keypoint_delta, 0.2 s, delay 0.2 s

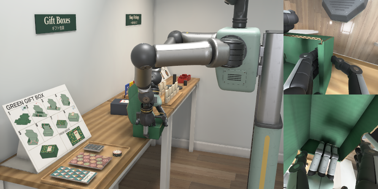R 59 554 1551, -6 95 -32, 98 12 18, 126, tips 0 -74 145, 23 78 145, 0 75 147, -23 74 147. L 42 607 1512, 7 96 28, -24 29 -93, 3, tips 0 8 140, 23 -13 146, 0 -13 146, -23 -12 145. Base. Camera 1408, 0 25 97, 100 -2 0

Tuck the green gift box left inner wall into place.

R500510504499499498499499499t500500500i500493503m500500500r500500500 L501507501503499503501502494t500486493i500513495m500511496r500510497 B500500500
